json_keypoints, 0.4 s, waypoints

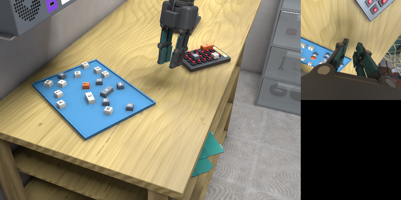R 692 -468 73, 9 24 -97, -93 36 0, 25. Camera 555 317 539, 19 -77 -61, -97 -25 1
{"arm": {"points": [680.8, -496.0, 189.1, 712.8, -475.7, 73.0, 670.8, -459.6, 73.0]}}

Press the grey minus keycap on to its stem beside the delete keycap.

{"arm": {"points": [753.4, -346.7, 175.0, 774.2, -313.4, 59.4, 729.4, -317.4, 58.9]}}
